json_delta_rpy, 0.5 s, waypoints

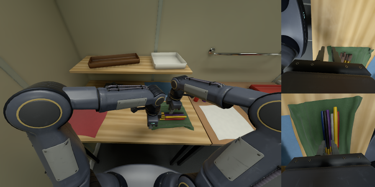R 437 -198 52, 0 0 -100, -100 -2 0, 19. L 330 -55 67, 0 1 -100, 100 0 0, 24. Base. Head 0 42. Camera 56 -1 549, 74 0 -67, 0 -100 0

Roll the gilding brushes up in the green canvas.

{"right": {"position": {"x": -34.5, "y": -35.2, "z": 17.6}, "rotation": {"roll": 0.1, "pitch": 0.0, "yaw": -0.8}, "grip": 0.24}, "left": {"position": {"x": -0.3, "y": -0.1, "z": 0.0}, "rotation": {"roll": -0.5, "pitch": 0.1, "yaw": 0.0}, "grip": 0.24}, "head": {"pan": 0.0, "tilt": 0.1}}
